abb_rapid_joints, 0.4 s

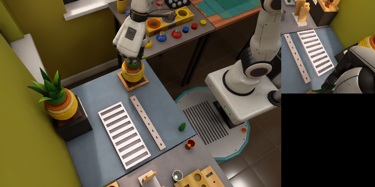R joints 28 12 88 -2 84 -94, 566 -188 275, -18 -14 -97, 79 57 -23, 0, tips 22 52 177, 24 71 178, 9 64 89, -15 61 79, -31 60 72. Torso joints 461. Base. Camera 793 313 982, -22 -43 -88, -92 39 4
MoveAbsJ [28.0,11.6,87.9,-2.0,84.0,-94.1], vmax, fine, tool0;
g_MoveTo 0.0;
Set_thumb [22.0,52.1,176.9];
Set_index [24.3,71.5,177.8];
Set_middle [9.3,63.6,88.7];
Set_ring [-14.8,61.0,79.3];
Set_little [-31.4,59.8,72.2];
Set_torso [461.3];
Set_base [0.0,0.0,0.0];

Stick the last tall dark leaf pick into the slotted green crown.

MoveAbsJ [30.3,18.1,77.9,-7.1,99.9,-117.5], vmax, fine, tool0;
Set_thumb [25.5,68.6,171.9];
Set_index [25.0,66.6,175.1];
Set_middle [9.3,63.6,88.6];
Set_ring [-14.3,60.8,79.2];
Set_little [-30.7,59.8,72.3];
